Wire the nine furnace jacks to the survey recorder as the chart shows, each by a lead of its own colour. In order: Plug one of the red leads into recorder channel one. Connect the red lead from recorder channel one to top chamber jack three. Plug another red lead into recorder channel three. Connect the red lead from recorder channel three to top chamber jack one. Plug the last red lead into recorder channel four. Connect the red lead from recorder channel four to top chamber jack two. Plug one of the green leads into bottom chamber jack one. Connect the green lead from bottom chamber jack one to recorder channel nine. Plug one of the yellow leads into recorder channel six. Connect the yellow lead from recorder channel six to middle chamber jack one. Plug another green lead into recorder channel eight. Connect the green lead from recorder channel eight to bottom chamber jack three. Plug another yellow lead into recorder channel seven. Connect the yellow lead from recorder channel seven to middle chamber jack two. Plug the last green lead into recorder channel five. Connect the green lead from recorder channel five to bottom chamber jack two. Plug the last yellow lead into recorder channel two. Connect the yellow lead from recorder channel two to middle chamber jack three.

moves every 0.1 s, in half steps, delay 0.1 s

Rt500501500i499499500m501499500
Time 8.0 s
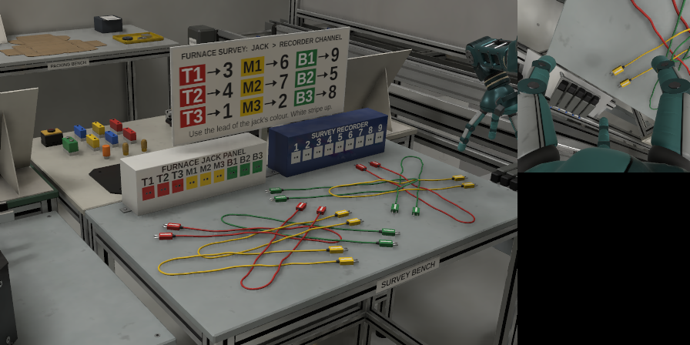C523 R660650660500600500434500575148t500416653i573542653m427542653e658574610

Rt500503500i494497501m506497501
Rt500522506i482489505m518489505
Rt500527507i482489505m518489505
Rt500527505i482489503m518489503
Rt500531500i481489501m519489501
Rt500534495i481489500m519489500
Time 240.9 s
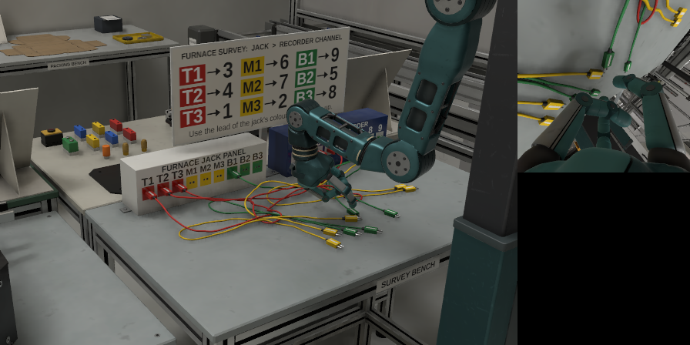C523 R560672614569572502572430502037t500529606i522513652m478513653e584627573

hold
hold
hold
R503508497500488500500
R505516494500474500500
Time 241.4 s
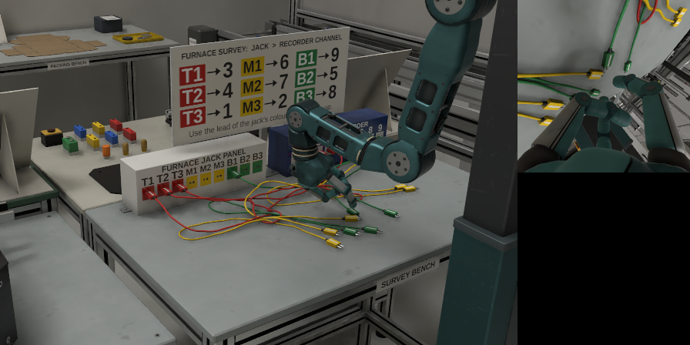C523 R560673614569572504572431504036t500529606i522513652m478513653e585627572

R507528492500462500500
R507534492500460500500
R505536494500472500500
R503532497500488500500
R500524500500496500500
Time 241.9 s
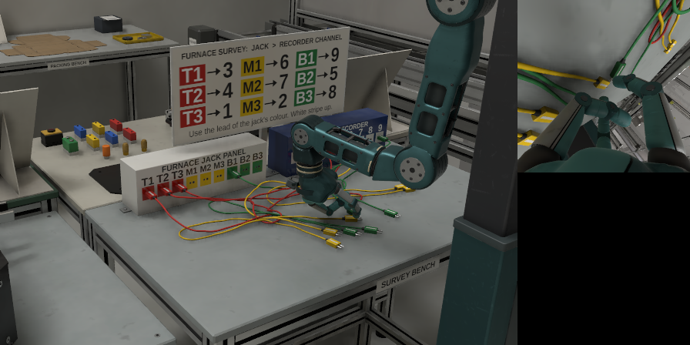C523 R561681613566572522568430522037t500529606i522513652m478513653e590628567

R500516500
hold
hold
R500500500
hold
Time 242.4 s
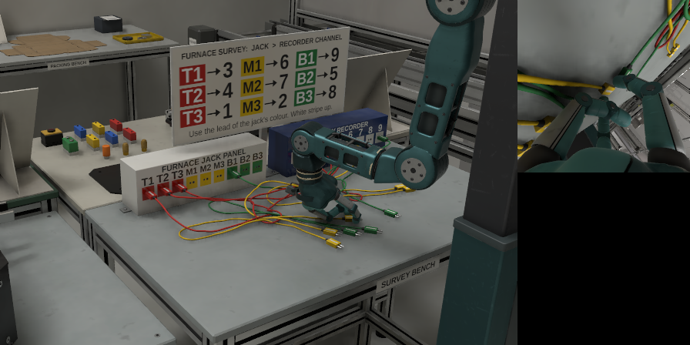C523 R561683613566572522568430523037t500529606i522513652m478513653e590628567

Ri492495500m509495500
Ri485491493m515491493
R500500500i484491492m516491492
Ri484491491m516491491
Ri485491491m515491491
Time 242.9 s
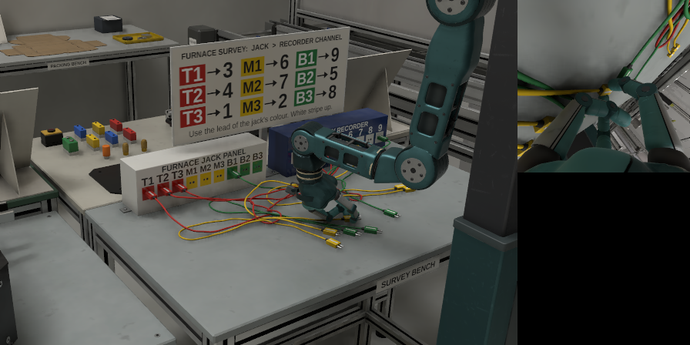C523 R561683613566572522568430523026t500529606i514508650m485509651e590628567

hold
hold
hold
hold
hold
R500496500
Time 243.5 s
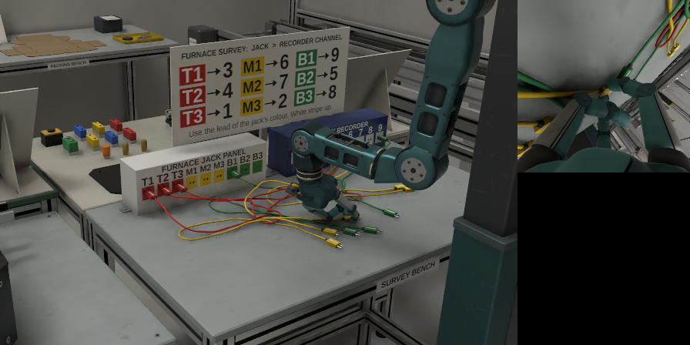C523 R561683613566572522568430523025t500529606i514508650m484509651e590628567

R500490500
R500480500
R500468500
R500454500
R500446500
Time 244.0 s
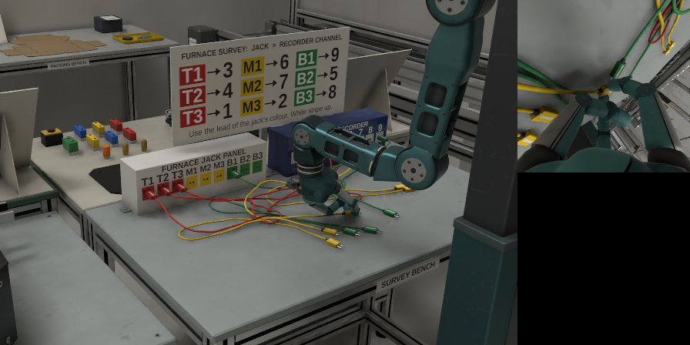C523 R561677613566572522568430523025t500529606i514508650m484509651e590628567

R500452500
R500466500
R500482500
hold
hold
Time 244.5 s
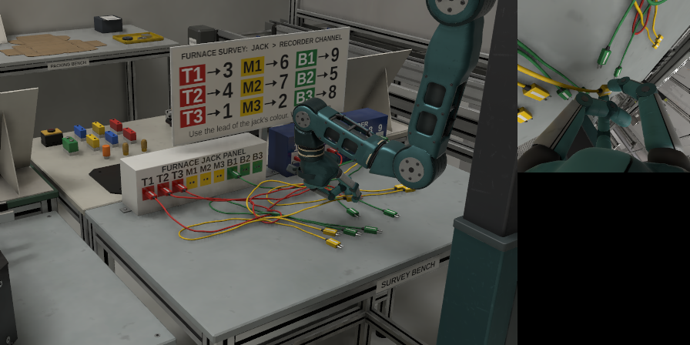C523 R561669613566572522568430523025t500529606i514508650m484509651e589628568

hold
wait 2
R497496503500492500500
R493494505502480501500
R488488508503462503500
R484484512503448503500
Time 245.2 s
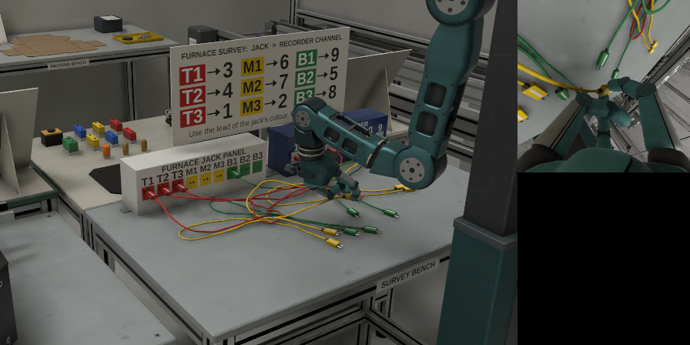C523 R560668614563572529566430529025t500529606i514508650m484509651e589628568

R480480514503436503500
R477478514503430503500
R475480513504428501500
R473482513504428501500
R470486511503426500500
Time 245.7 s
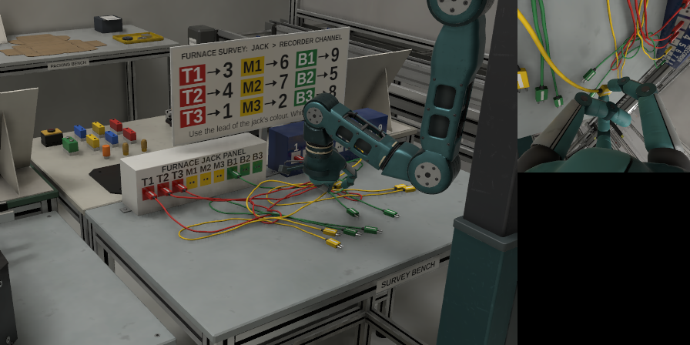C523 R553663619531571563537430561025t500529606i514508650m484509651e597629563

R469488508503426500500
R469490505504428498500
R469490502504428498500
R467494498503428497500
R467498495503426497500
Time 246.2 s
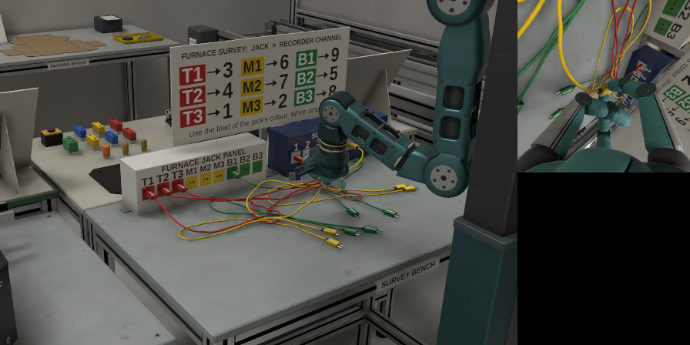C523 R544660620487569571493428569025t500529606i513508650m484509651e603628559

R468502494503426497500
R470502492501426498500
R471504488501426498500
R473508485503426497500
R475510483503428497500
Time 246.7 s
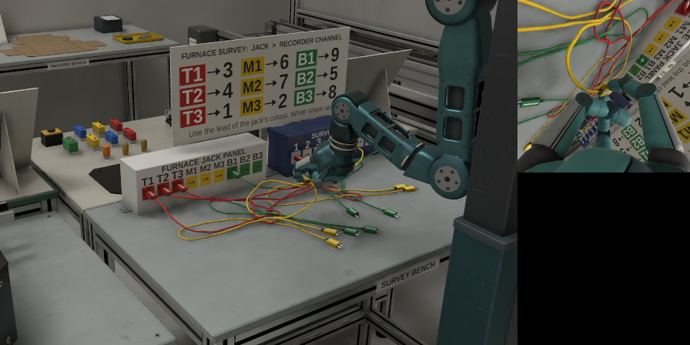C523 R535661617447569550451428549025t500529606i513508650m484509651e605628556

R475510483501428496500
R476512482500428494500
R475512481500432494500
R465512480498446496500
R451508484500462497500
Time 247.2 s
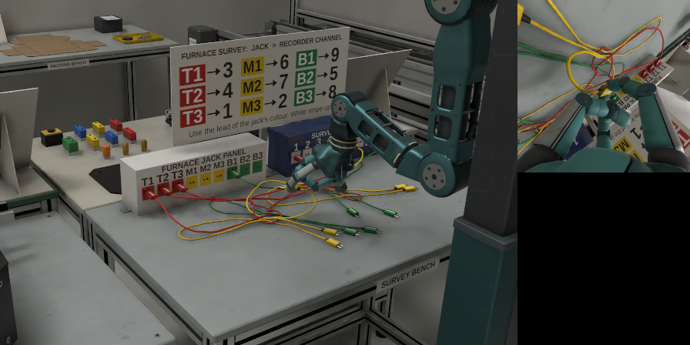C523 R527664611431571513430430513025t500529606i513508650m484509651e599629560

R434504488
R423502488501498498500
R414502489500508500500
R413502491500510500500
R413500491500510500500
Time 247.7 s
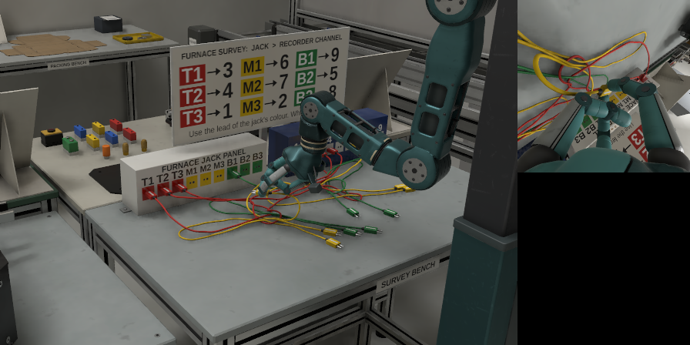C523 R510665608431572510429431510025t500529606i513508650m484509651e591628567

R414500492500510500500
R415500495499514502500
R420502497499518502500
R434504506499530502500
R449506516500542500500
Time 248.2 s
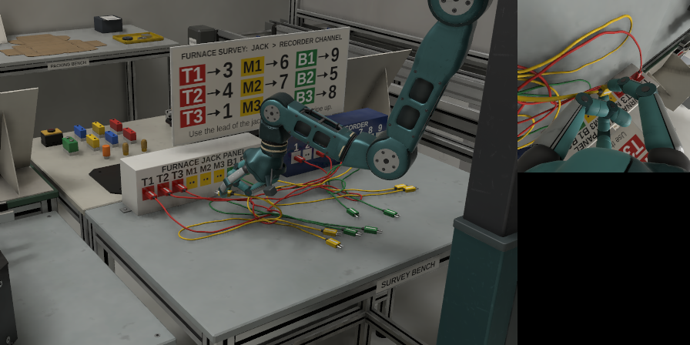C523 R489665607433572519431430519025t500529606i513508650m484509651e575625573

R462506528500554500500
R471508536500562500500
R473512540500564500500
R472516539500558500500
R471516536499542502500
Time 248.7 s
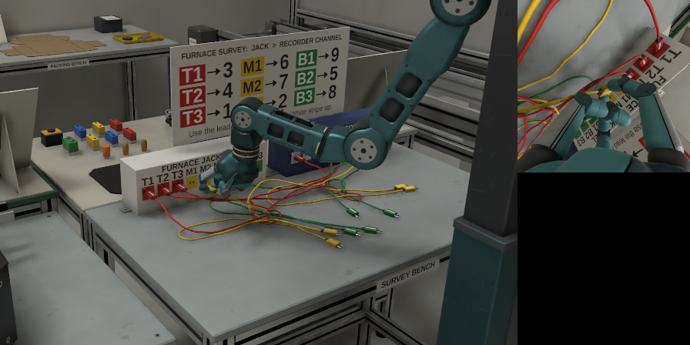C523 R479668617453572551451430552025t500529606i513508650m484509651e560619575

R474514533499528502500
R481508525500516500500
R488504516
R495500509
hold
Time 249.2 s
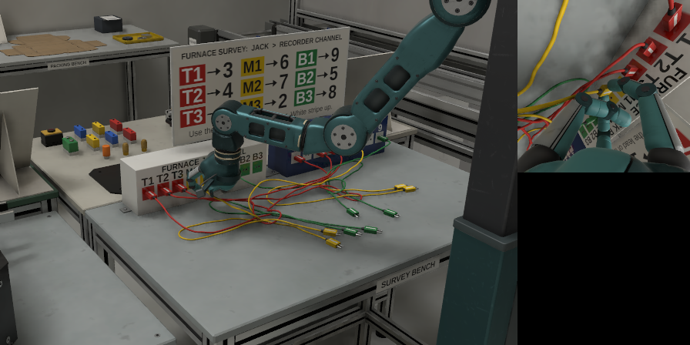C523 R475671623460572557459430559025t500529606i513508650m484509651e553615578

hold
hold
R497502503
R492500506
R488500511
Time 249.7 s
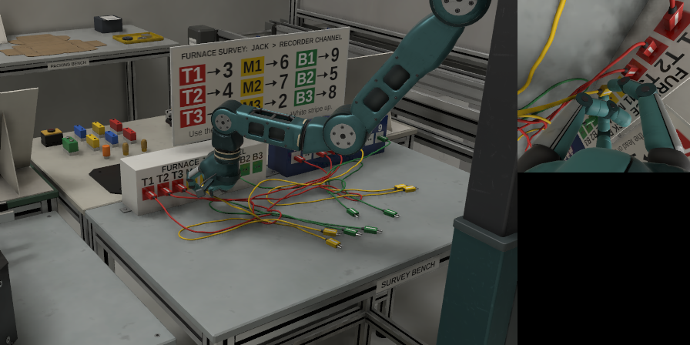C523 R474671624460572557458430559025t500529606i513508650m484509651e552614579

R484498515
R486500517
R488500516500498500500
R490502515
R490502515
